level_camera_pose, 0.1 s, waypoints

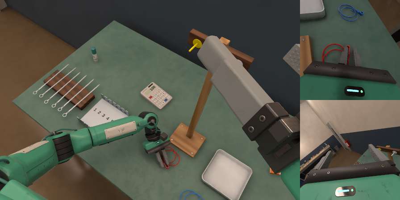R 106 164 153, -37 7 93, 87 37 32, 110. L 80 1049 346, 35 64 -68, -89 0 -46, 14. Camera 1070, 1 84 54, 100 -2 0
R526541288463507593587537532110 L520762336535564432411500454014

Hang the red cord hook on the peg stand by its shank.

L520764336534565432411500455014
